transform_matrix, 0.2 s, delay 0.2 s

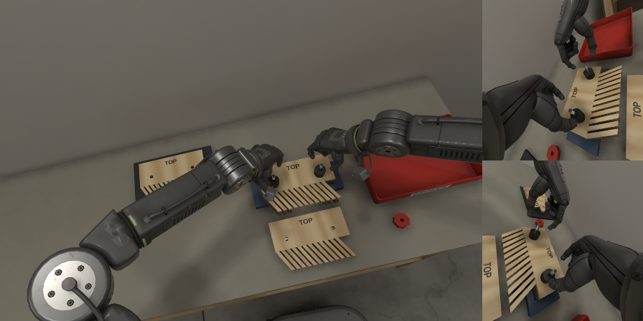R 542 -64 130, -9 9 -99, 74 67 0, 26, tips 13 12 105, 13 67 105, 5 37 62, -8 34 56, -18 33 51. L 540 57 130, -8 -9 -99, -75 67 0, 27, tips 13 -12 105, 13 -67 105, 5 -36 62, -8 -34 56, -18 -33 50. Base. Camera 253 107 814, 44 3 -90, -17 -98 -11
right matrix: -0.666 0.741 -0.085 0.542 0.735 0.672 0.093 -0.064 0.126 -0.001 -0.992 0.130; gripper: 0.026; thumb: 0.013 0.012 0.105; index: 0.013 0.067 0.105; middle: 0.005 0.037 0.062; ring: -0.008 0.034 0.056; little: -0.018 0.033 0.051
left matrix: -0.662 -0.745 -0.080 0.540 -0.740 0.667 -0.089 0.057 0.119 0.000 -0.993 0.130; gripper: 0.027; thumb: 0.013 -0.012 0.105; index: 0.013 -0.067 0.105; middle: 0.005 -0.036 0.062; ring: -0.008 -0.034 0.056; little: -0.018 -0.033 0.050
base: 0.000 0.000 0.000

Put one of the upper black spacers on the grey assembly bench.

right matrix: -0.667 0.741 -0.082 0.543 0.735 0.672 0.092 -0.064 0.123 0.001 -0.992 0.105; gripper: 0.027; middle: 0.005 0.036 0.062
left matrix: -0.661 -0.746 -0.079 0.540 -0.741 0.666 -0.089 0.058 0.119 -0.001 -0.993 0.104; gripper: 0.028; index: 0.013 -0.067 0.106; little: -0.017 -0.033 0.049
